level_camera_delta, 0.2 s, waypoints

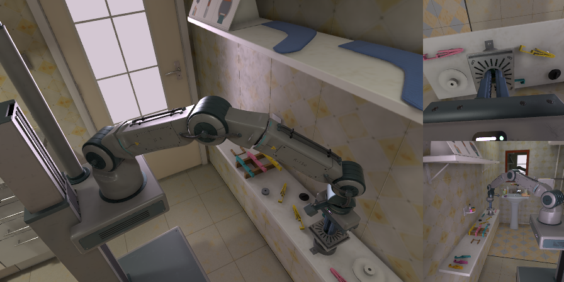R 280 681 446, 2 100 7, -37 -6 93, 8. Base. Camera 768, -6 59 81, 99 10 0

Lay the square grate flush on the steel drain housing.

R500503501500500500503 B500500500
